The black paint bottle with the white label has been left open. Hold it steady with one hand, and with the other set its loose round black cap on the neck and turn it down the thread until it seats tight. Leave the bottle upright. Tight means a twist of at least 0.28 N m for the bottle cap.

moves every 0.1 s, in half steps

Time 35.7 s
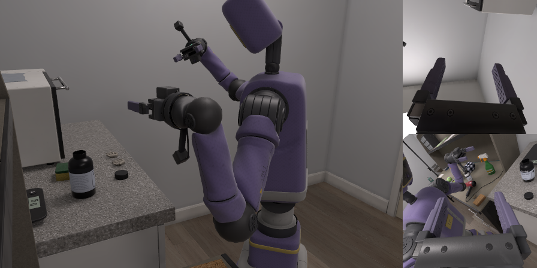C518 R488525526481507402412542520068e537561564 L473541424435507576424495435068e521591391

R503500499 L503498499
R503506499 L503506499
R502520501e494522498 L502520501e502520501
R502534501e490540498 L502534501e499534497
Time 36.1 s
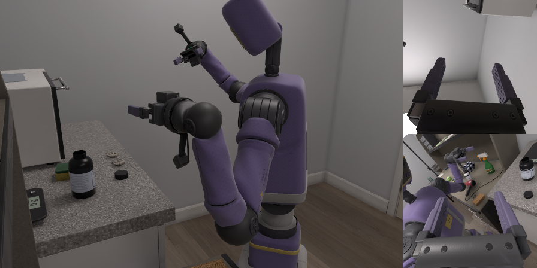C518 R488528526481507402412542520068e537563564 L473545424435507576424495435068e521593391

R500542500e489546500 L502540501e497540497
R503536499e491542501 L503536499e496536494
R507522498e494530500 L504524500e498524495
hold
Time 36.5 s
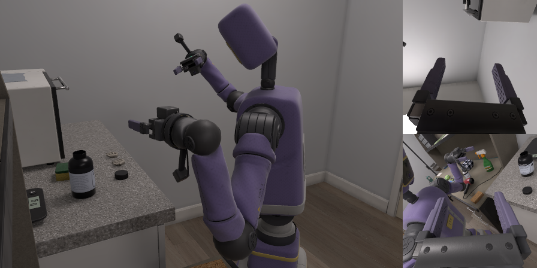C518 R488535526481507402412542520068e536572565 L473551424435507576424495435068e521601390

L504498500
hold
R503500499 L503500499
hold
L499504502501500498490
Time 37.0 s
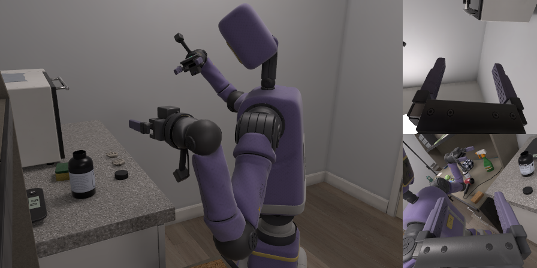C518 R488535526481507402412542520068e536572565 L473551424435507576424495435068e521601390

L494512511501502492500
L484526524502502484500
L471542542502504471500
L463556557502504462500
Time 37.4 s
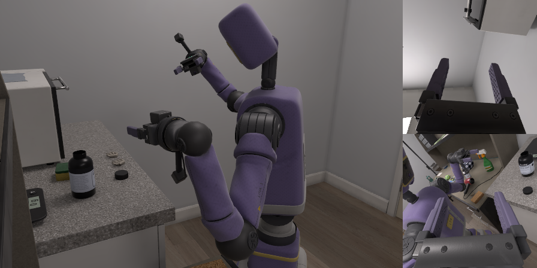C518 R488535526481507402412542520068e536572565 L469557430438514577423506437058e521601390

L461560564499500457500
L460558566497498456500
L463554563495498457500
L467546558492496460500
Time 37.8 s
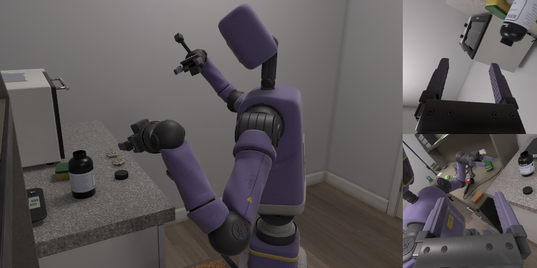C518 R488535526481507402412542520068e536572565 L459570444446535577428530437058e517594386

L472538551491494467500e450448490
L477534545492494471500e451458500
L479530539492492471500e446466512
L479530537488490470500e440480528
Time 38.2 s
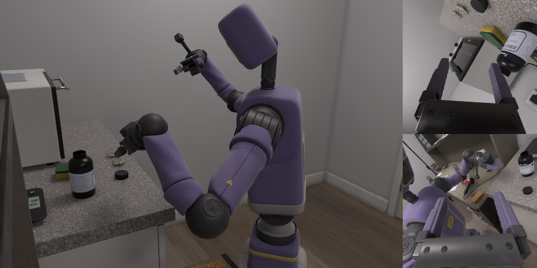C518 R488535526481507402412542520068e536572565 L453578455454552572440542432058e506585386

L475532542485488466500
L473536549480484462500
L472540556476478457500
L476538557470474454500
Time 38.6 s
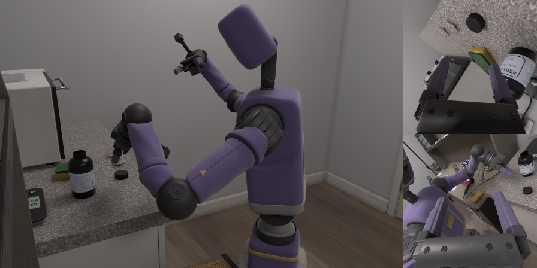C518 R488535526481507402412542520068e536572565 L447587466465574558462545419058e490583400

L481536550467470457500
L485532539464468459500
L490528531464468460500e461458590
L497526525462468464500e470446578
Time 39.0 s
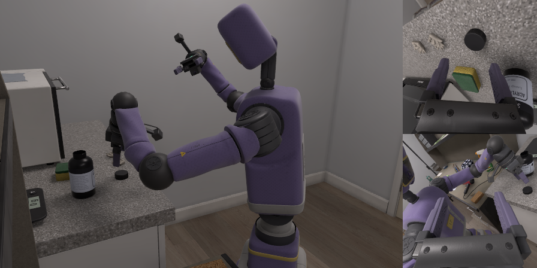C518 R488535526481507402412542520068e536572565 L443595476483594529494529404058e479577421

L501522515463466469500e477440571
L502516505467470475500e485444563
L503508499474480484500e495460547
L503502497486488491500e499478532
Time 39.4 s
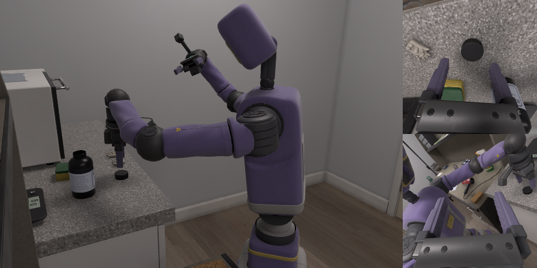C518 R488535527481507402412542520068e536572565 L442600478499600502518503402058e476566433

L505500498495494496500
hold
hold
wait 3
L504498495
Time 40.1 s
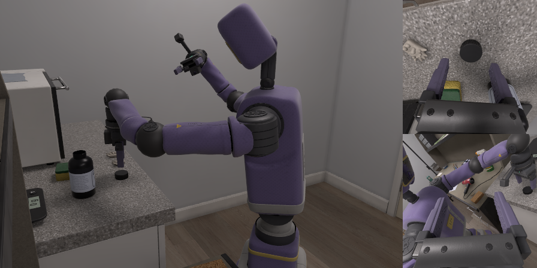C518 R488535526481507402412542520068e536572565 L443600478500600500521500402058e476565434

hold
hold
hold
L502506494
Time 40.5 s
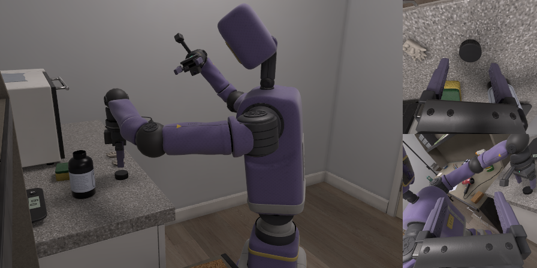C518 R488535526481507402412542520068e536572565 L443600478500600500521500402058e476565434

L500516494e500498500
L500528494
L501536496
L503536497
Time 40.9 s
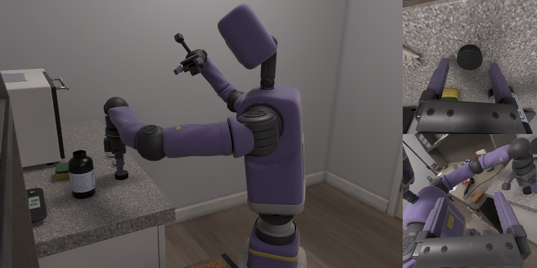C518 R488535526481507402412542520068e536572565 L442607478500600500521500402058e476567433

L503530497500500500460
L503520497500500500460
L503510497500500500460
L503502497500500500460
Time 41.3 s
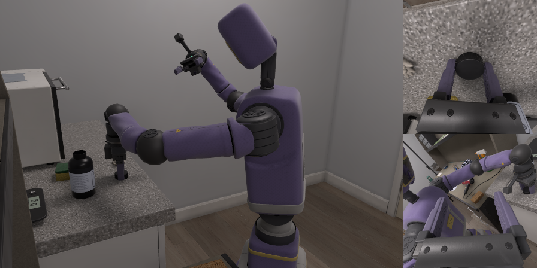C518 R488535526481507402412542520068e536572565 L442611478501600500521500402038e476569433

L503500497502500501461
hold
L503500499500500500500
hold
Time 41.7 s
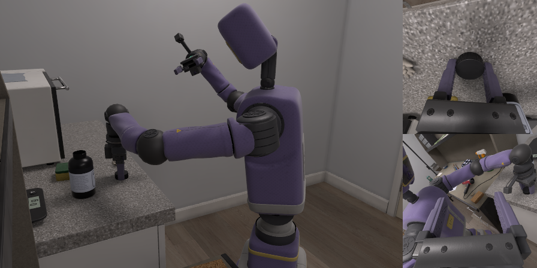C518 R488535526481507402412542520068e536572565 L442611478501600500521500402038e476569433

hold
hold
R494508487506500500500 L502484494502488501500
R484520475513502499500 L501466492502474501500
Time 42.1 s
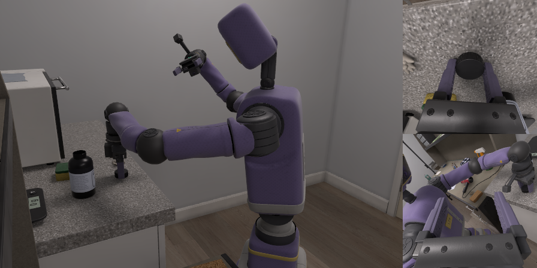C518 R487537525481510402412542522068e536572564 L442608477500600500527500404038e476569432

R471536457522502498500 L496442483500454500500
R460550442529504498500 L493422474500436500500e497452497
R453558433533506498500 L487416461500426500500e497432490
R452560428533508498500 L483418449500422500500e501432487
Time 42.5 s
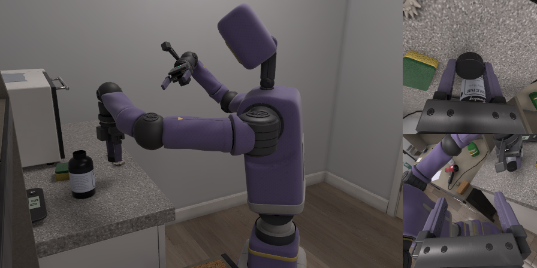C518 R477548512478531408413538533068e530571562 L439592471500600500570500428038e476559430

R451560428529508498500e478498485 L479426438500420500500e505444487
R450560430526510499500e456502470 L476434433500420500500e506450489
R449558431526512499500 L476444429500420500500e507460492
R448556429524514498500 L477454425500422500500
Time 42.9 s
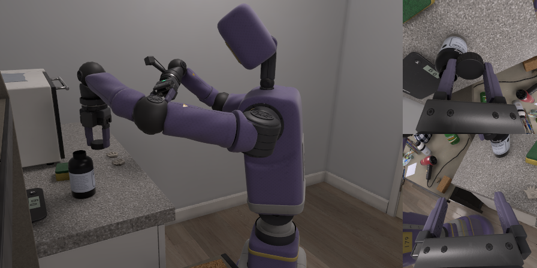C518 R466561497472549417417531546068e521572556 L433578456500600501598500482038e477547425

R450556430521514502500 L478466428498424499500
R449556431518516503500 L484476434498430499500
R449556431516518504500 L493486452499448502500
R449556431512518507500 L498494471499468502500
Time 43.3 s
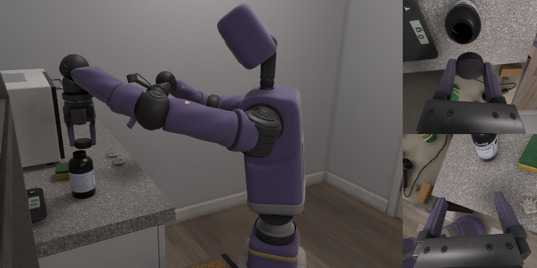C518 R454574481463559428422523559068e512572547 L429573444500600501596500528038e479544423

R449554431511520511500 L502498488498484499500
R448554433510522514500 L505500498
R449552438506524517500
R453548444502524522500
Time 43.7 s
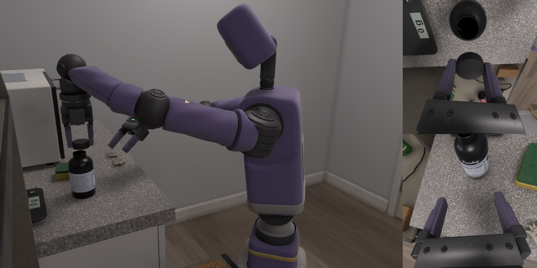C518 R442586467445558439431511572068e506575535 L428573443500600500595500532038e479544423

R462540453499524525500
R472530466499520525500
R482518480498514521500
R491510490497508514500
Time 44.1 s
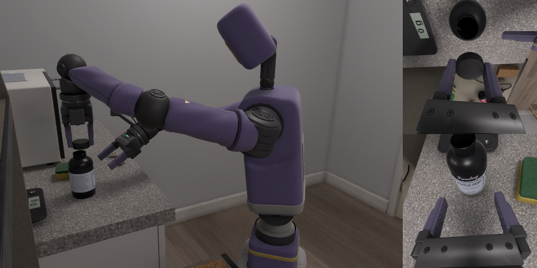C518 R435592460430547447440501580068e505582527 L428573443500600500595500532038e479544423

hold
R504500501499502502500
R504498501
hold
hold
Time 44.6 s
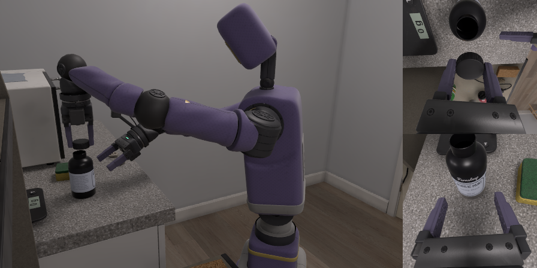C518 R435592460428546447441500581068e505583526 L428573443500600500595500532038e479544423

hold
R506498502 L510500502
R507498503 L511500504
hold
hold
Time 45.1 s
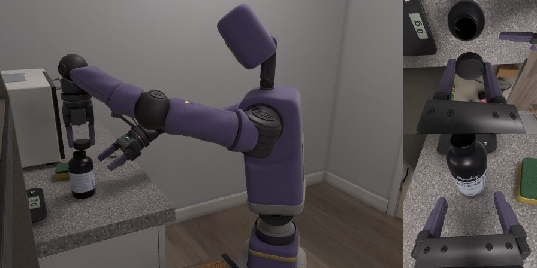C518 R436592460428546447441500581068e506583526 L429573443500600500595500532038e479544423

R504498501 L508500501
hold
R502498501499500502500
R497504497496500505500
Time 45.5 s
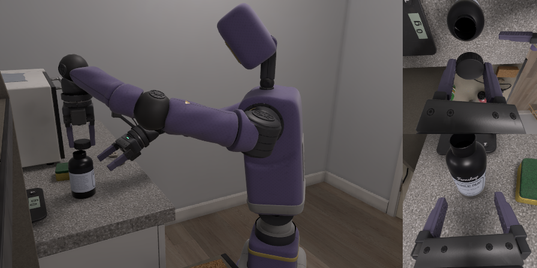C518 R435592460428545447441500581068e506584526 L429573443500600500595500532038e479544422

R489512489491500512500
R476520480486500520500
R464524471481500527500
R458520469481500527500
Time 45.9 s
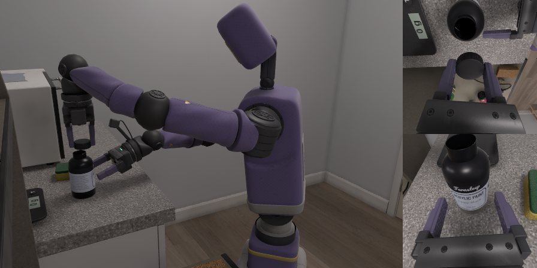C518 R428597454422527443441500581068e507589520 L429573443500600500595500532038e479544422

R461514468483500523500
R469508473491500514500
R477504481
R486500491
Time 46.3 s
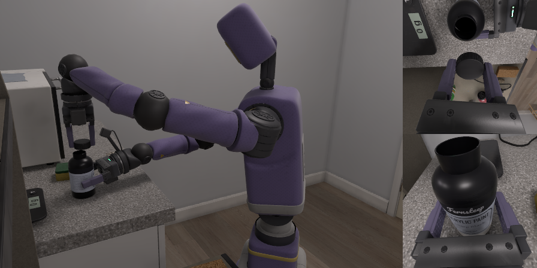C518 R420600449421517441441500580068e505588509 L429573443500600500595500532038e479544422

R497498497
hold
R506496500
R506496500499500502460
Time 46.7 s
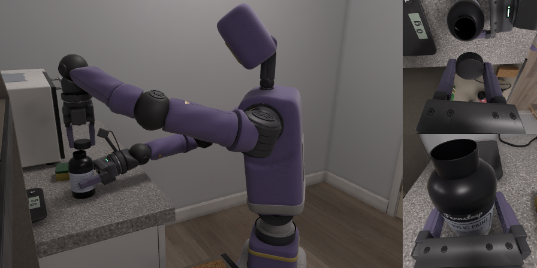C518 R419599449421517442441500581068e504586508 L429573443500600500595500532038e479544422

R508496501500500500460
R508498501500500500460
R508498501500500500490
R508498501500500500490
R508498501500500500490
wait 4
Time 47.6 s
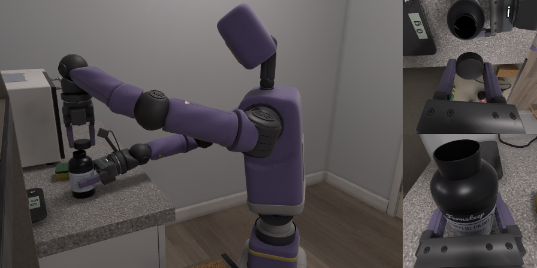C518 R419599449421517442441500581061e504586507 L429573443500600500595500532038e479544422

R509490499
R513484499500498500500 L507498503
R525482497500494500500 L508496507
R536484496500494500500 L509494516
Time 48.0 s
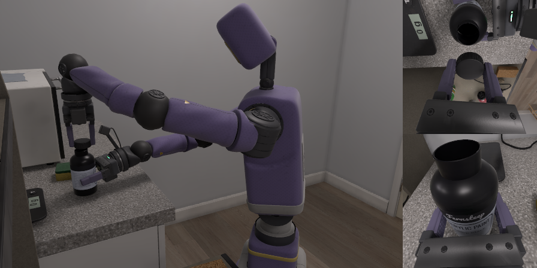C518 R422597448422517440439500579061e504587510 L429573444500600500595500532038e479544423

R535490498499496502500 L509492527
R527496497499496502500 L509492533
R516498498 L509498527
L508502518
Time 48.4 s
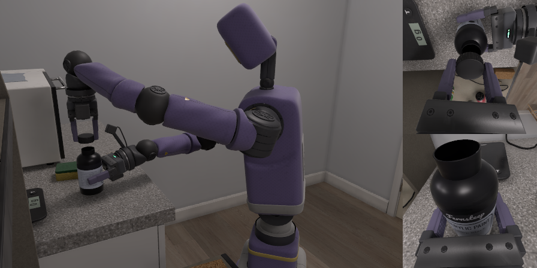C518 R426597447423517438437500578061e506590512 L429572450500600500595500532038e478543428

L507502509502500501500
R506496500
hold
hold
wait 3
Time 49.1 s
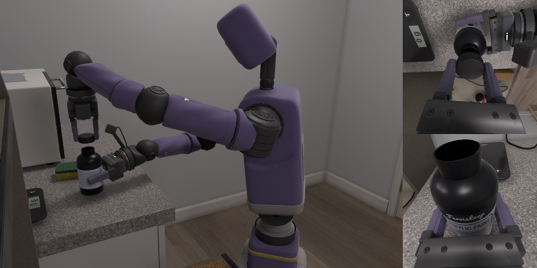C518 R426596447423517438437499578061e506590512 L429572451500600501595500532038e478543428

R508496501
hold
hold
hold
L511508500
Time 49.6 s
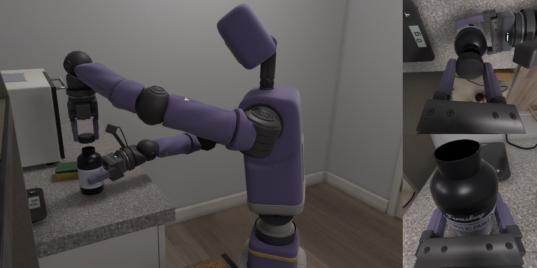C518 R426596447423517438437499578061e506590513 L429572451500600501595500532038e478543428

L513516501
L511518500
L508514501
hold
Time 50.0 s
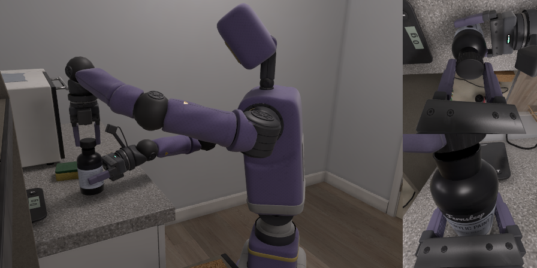C518 R426596447423517438437499578061e506590513 L430576451500600501595500532038e478545425

hold
hold
L506502500497500501500
L504506500
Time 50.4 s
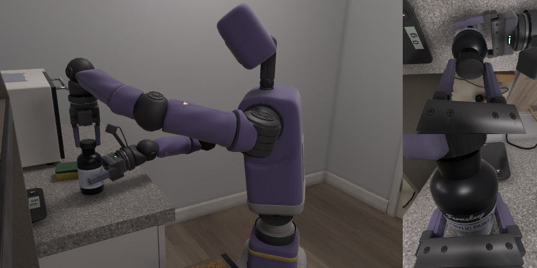C518 R426596447423517438437499578061e506590513 L430576451500600500595500532038e478545425

L504508500
L506510500
L506510500
L506508500
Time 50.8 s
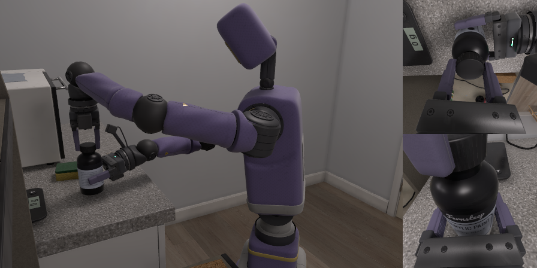C518 R426596447423517438437499578061e506590513 L429579450500600500595500532038e478546425

L508508501
L508510501
L506508500
hold
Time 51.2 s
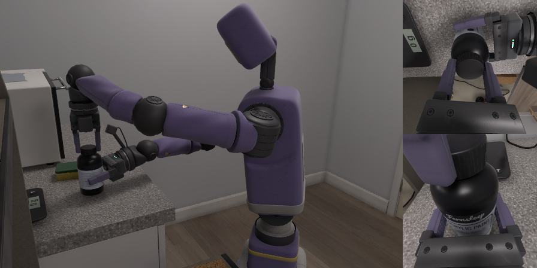C518 R426597447423517438437499578061e506590512 L430580450500600500595500532038e478547424

hold
L506504500500526500500
L506504500500558500500
L506504500500584500500
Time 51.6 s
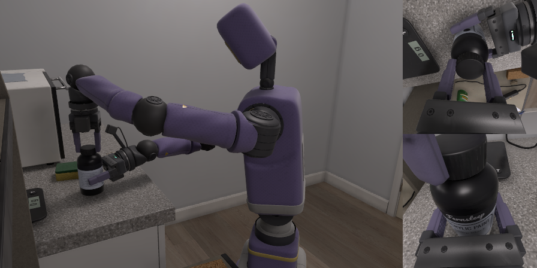C518 R426597447423517438437499578061e506590512 L429580450500600500600500503038e478548424

L506504500500600500500
L506504500500608500500
L506506500500610500500
L506506500498612499500
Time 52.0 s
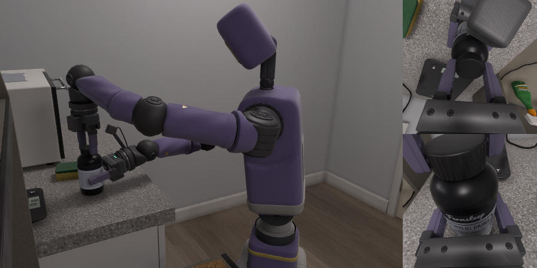C518 R426597447423517438437499578061e506590512 L429580450500600500571500430038e478548423

L506504500498612499500
L508504501500612500500
L509506499500610500500
R506494500498500499500 L507506498499610497500
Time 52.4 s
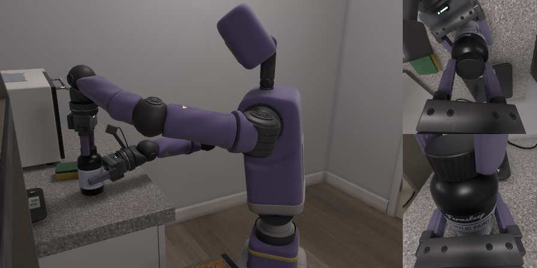C518 R426597447423517438437499578061e507590512 L430580450499600500495500400038e478548423

L507506498499612497500
L506506500498612499500
L506506500498610499500
L507506498499610497500
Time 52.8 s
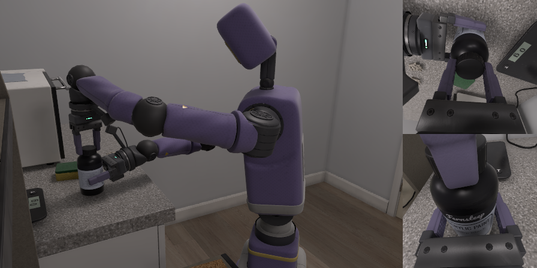C518 R426597447423517438437500578061e507590512 L429580450499600500423499437038e478548423

L507506498499612497500
L507506498498612499500
L506506500498610499500
L504506500498610499500
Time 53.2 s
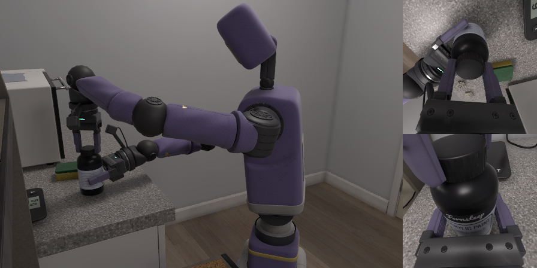C518 R426597447423517438437500578061e507590512 L429581450499600500401499515038e478548423

L504506500498612499500
R506494502 L507506498498610499500
L507506498498606499500
L506506500498596499500
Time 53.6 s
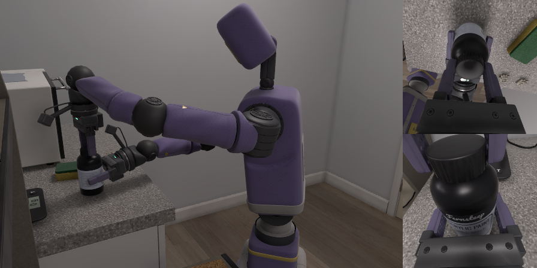C518 R426597447423517438438500578061e506590512 L429581450500600501442499582038e478548423

L506506500497586501500
L506506500497574501500
L507506498498562499500
L507506498496550499500
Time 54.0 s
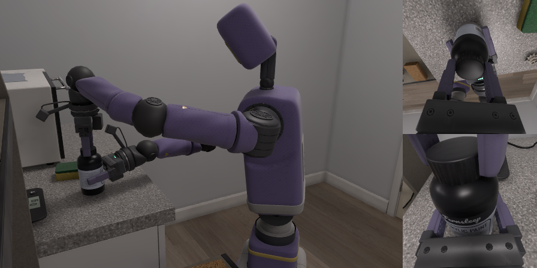C518 R425597447422517439439500579060e507591511 L429581451500600501488499599038e478548423

L505504498496536500500
L505504498497520501500
hold
hold
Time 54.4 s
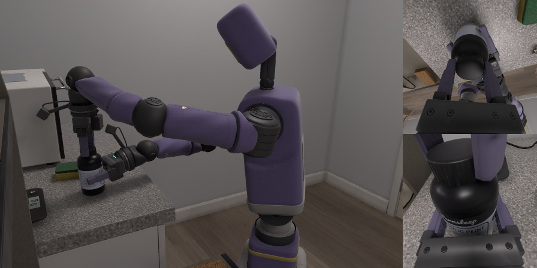C518 R425597447422517440439500579059e507591511 L429581451499600502498498600038e478548423

L507504498496502500512
L507504498496498499500
L507504498496496499500
hold
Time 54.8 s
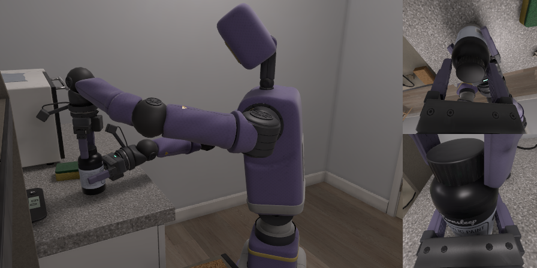C518 R426596447423516438437500578059e506590512 L429582450500600500495500600050e477548423

hold
L506496500499500502500
L507482498
L508470497501500503500
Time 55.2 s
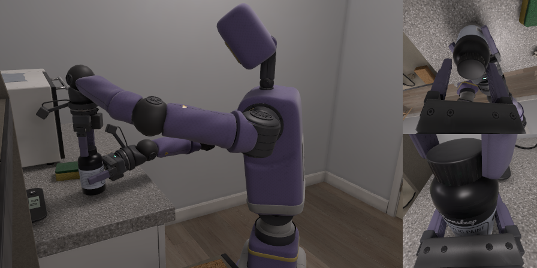C518 R426596447423517438437500578059e506590512 L429579450499600500495500600050e478548424

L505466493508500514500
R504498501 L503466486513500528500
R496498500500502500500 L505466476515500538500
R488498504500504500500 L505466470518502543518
